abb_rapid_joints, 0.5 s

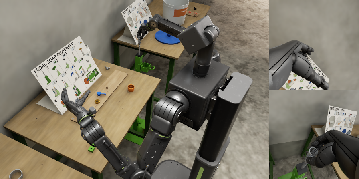R joints 69 56 -56 67 60 -61 50, 665 -443 1021, 18 27 -94, 82 -57 -1, 17, tips 13 23 104, 20 52 105, 5 53 105, -9 36 48, -19 35 43. L joints -2 31 48 130 85 -54 70, 429 366 1221, 55 -82 16, -83 -56 -6, 81, tips 13 10 103, 18 -89 104, 3 -89 105, -11 -90 102, -24 -88 86. Torso joints 739. Base. Camera -208 862 1934, 42 -61 -67, -81 -59 3
T_ROB_R: MoveAbsJ [68.7,55.8,-56.1,67.5,59.6,-61.3,50.4], vmax, fine, tool0;
T_ROB_R: g_MoveTo 16.8;
T_ROB_R: Set_thumb [12.8,23.0,104.4];
T_ROB_R: Set_index [20.4,51.8,105.3];
T_ROB_R: Set_middle [4.7,53.0,104.8];
T_ROB_R: Set_ring [-8.9,36.0,47.6];
T_ROB_R: Set_little [-18.6,35.4,42.7];
T_ROB_L: MoveAbsJ [-1.6,31.3,47.6,130.0,85.2,-53.6,69.7], vmax, fine, tool0;
T_ROB_L: g_MoveTo 80.6;
T_ROB_L: Set_thumb [12.6,10.3,103.3];
T_ROB_L: Set_index [17.8,-89.0,104.3];
T_ROB_L: Set_middle [3.3,-89.5,105.3];
T_ROB_L: Set_ring [-10.6,-90.1,102.1];
T_ROB_L: Set_little [-23.7,-87.9,85.7];
Set_torso [738.6];
Set_base [0.0,0.0,0.0];

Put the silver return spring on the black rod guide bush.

T_ROB_R: MoveAbsJ [64.3,55.2,-58.3,65.8,59.0,-54.5,51.7], vmax, fine, tool0;
T_ROB_R: g_MoveTo 2.0;
T_ROB_R: Set_thumb [13.7,31.2,102.3];
T_ROB_R: Set_index [19.6,47.7,104.2];
T_ROB_R: Set_middle [4.6,48.3,102.4];
T_ROB_R: Set_ring [-9.0,36.0,47.7];
T_ROB_R: Set_little [-18.2,35.1,42.9];
T_ROB_L: MoveAbsJ [-1.6,31.2,47.7,130.0,85.2,-53.6,69.6], vmax, fine, tool0;
